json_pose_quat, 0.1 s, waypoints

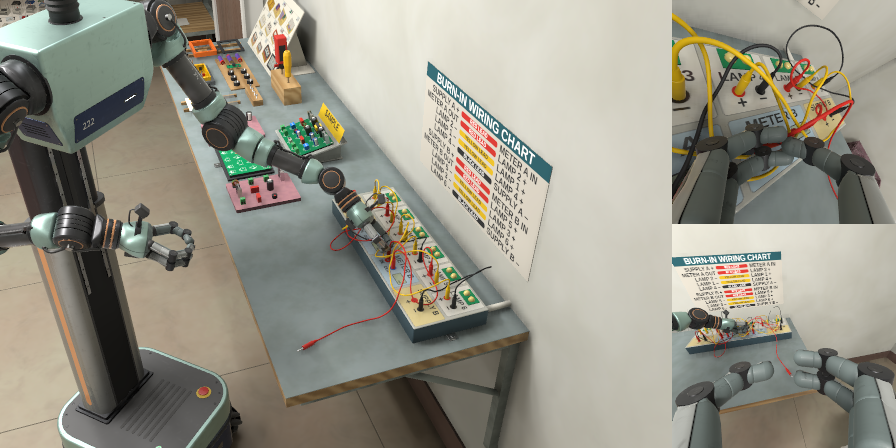R 420 -147 324, 78 54 -32, 57 -82 0, 19, tips 0 -19 130, 12 17 131, -12 17 131. L 685 298 88, 79 -21 -57, 19 -81 56, 0, tips 0 6 130, 12 -5 131, -12 2 129. Base. Camera 1165 -1034 1197, -35 73 -59, 90 43 0
{"right": {"position": [0.420, -0.147, 0.324], "rotation": [0.175, -0.776, -0.244, -0.555], "gripper": 0.019, "thumb": [0.000, -0.019, 0.130], "index": [0.012, 0.017, 0.131], "middle": [-0.012, 0.017, 0.131]}, "left": {"position": [0.685, 0.298, 0.088], "rotation": [0.222, 0.861, 0.214, 0.406], "gripper": 0.000, "thumb": [0.000, 0.006, 0.130], "index": [0.012, -0.005, 0.131], "middle": [-0.012, 0.002, 0.129]}, "base": [0.000, 0.000, 0.000]}

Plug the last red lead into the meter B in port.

{"right": {"position": [0.419, -0.148, 0.324], "rotation": [0.173, -0.776, -0.245, -0.556], "thumb": [0.000, -0.018, 0.130]}, "left": {"position": [0.680, 0.302, 0.068], "rotation": [0.220, 0.863, 0.215, 0.400], "thumb": [0.000, -0.011, 0.117], "index": [0.012, 0.010, 0.122], "middle": [-0.012, 0.010, 0.123]}}
